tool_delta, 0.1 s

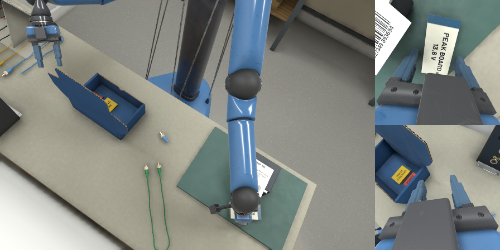R -384 784 588, 16 62 -77, -98 1 -20, 50. L 307 903 120, 26 97 0, -3 1 -100, 76. Base. Camera 1754, 12 89 43, 99 -13 0

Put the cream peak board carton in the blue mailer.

R500500500 L499500505499500500500 B500500500
